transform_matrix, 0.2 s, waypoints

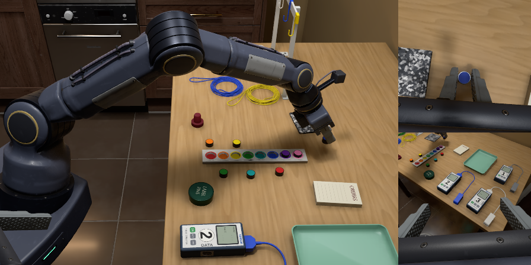R 405 -47 305, 33 76 -56, 94 -32 12, 110. L 540 659 49, 39 36 -85, 68 -73 1, 20. Camera 726 -232 766, -41 65 -64, 84 54 0
right matrix: 0.090 0.940 0.328 0.405 0.567 -0.320 0.759 -0.047 0.819 0.118 -0.562 0.305; gripper: 0.110
left matrix: 0.616 0.682 0.393 0.540 0.579 -0.731 0.361 0.659 0.534 0.005 -0.845 0.049; gripper: 0.020

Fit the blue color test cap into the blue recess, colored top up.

right matrix: 0.089 0.940 0.329 0.404 0.566 -0.320 0.760 -0.047 0.819 0.118 -0.561 0.305
left matrix: 0.617 0.683 0.392 0.508 0.579 -0.731 0.362 0.627 0.534 0.004 -0.846 0.068; gripper: 0.015
